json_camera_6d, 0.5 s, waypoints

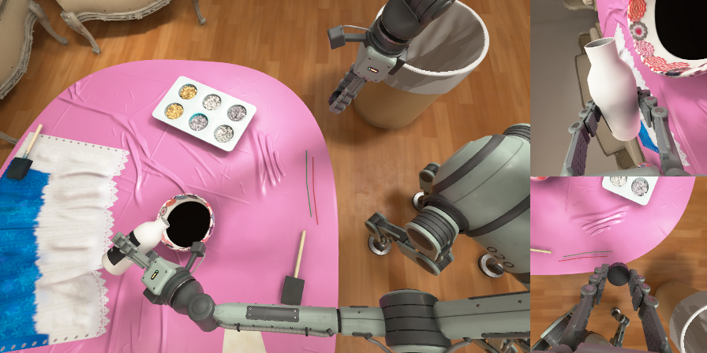R 164 -173 583, -20 30 93, 30 -89 35, 35. L -299 153 599, -78 -37 50, 30 48 83, 55. Camera 732, -4 -34 -94
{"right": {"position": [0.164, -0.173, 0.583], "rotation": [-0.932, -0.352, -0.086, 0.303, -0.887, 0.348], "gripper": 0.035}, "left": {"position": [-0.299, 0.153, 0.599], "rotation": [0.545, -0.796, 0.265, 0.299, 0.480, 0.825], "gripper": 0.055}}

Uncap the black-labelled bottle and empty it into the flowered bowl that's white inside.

{"right": {"position": [0.164, -0.173, 0.583], "rotation": [-0.932, -0.353, -0.086, 0.304, -0.887, 0.348], "gripper": 0.024}, "left": {"position": [-0.299, 0.146, 0.600], "rotation": [0.587, -0.697, 0.412, 0.196, 0.616, 0.763], "gripper": 0.045}}
